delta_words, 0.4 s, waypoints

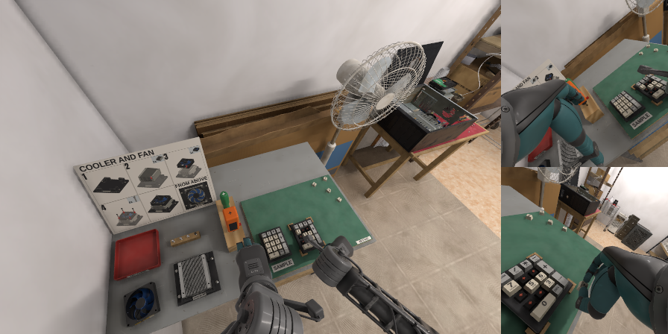R 278 749 185, -6 99 12, 87 -1 50, 4, tips 18 33 107, 19 59 109, 7 45 63, -10 43 56. L 16 551 88, 0 100 0, 23 0 -97, 96, tips 15 12 123, 21 -106 124, 4 -106 125, -13 -107 122. Base. Camera 799, 0 81 59, 100 0 0

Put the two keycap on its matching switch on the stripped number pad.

R left 11 away 6 ccw 30 close 3t500504498i501495497m500500500r500500500 L right 0 B500500500
